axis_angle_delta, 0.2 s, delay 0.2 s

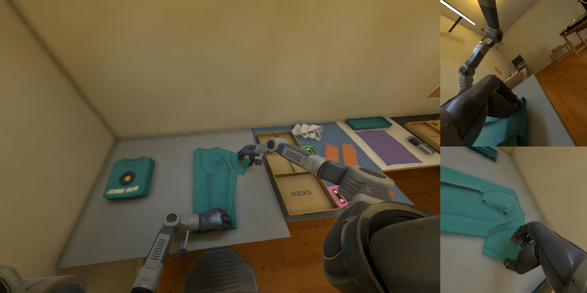R 560 -218 54, 0 0 -100, 69 73 0, 41, tips 15 19 125, 21 75 125, 4 75 125, -12 75 121, -27 77 110. L 261 -66 30, -1 -66 -76, 1 76 -66, 0, tips 13 -43 123, 21 -46 124, 4 -52 126, -12 -47 122, -28 -49 109. Base. Camera 110 -12 740, 65 -9 -76, -14 -99 0

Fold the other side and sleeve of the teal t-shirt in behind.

right position: 0.6 -0.5 -1.8; rotation: 0.68 -0.73 -0.02 1.2; gripper: 4.1; thumb: 0.0 0.0 0.0; middle: 0.0 0.0 0.0; ring: 0.0 0.1 0.0; little: 0.0 0.0 0.0
left position: 0.0 0.0 0.0; rotation: -0.99 0.03 0.10 0.1; thumb: 0.6 -2.9 -1.5; index: -0.3 1.6 -0.9; middle: 0.1 1.1 -0.6; ring: 0.0 -0.1 0.0; little: 0.0 -0.1 0.0
